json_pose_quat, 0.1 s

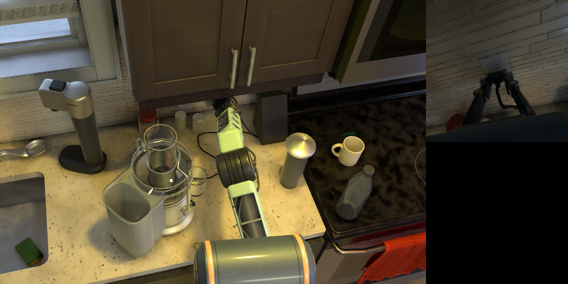R 885 -26 279, 96 1 -28, 1 -100 -1, 29. Base. Camera -335 323 1553, 57 -18 -80, -25 -97 5
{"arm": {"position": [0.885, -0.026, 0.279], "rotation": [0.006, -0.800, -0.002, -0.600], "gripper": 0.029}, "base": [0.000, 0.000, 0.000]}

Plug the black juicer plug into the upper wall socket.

{"arm": {"position": [0.899, -0.027, 0.280], "rotation": [0.007, -0.801, -0.003, -0.599], "gripper": 0.020}}
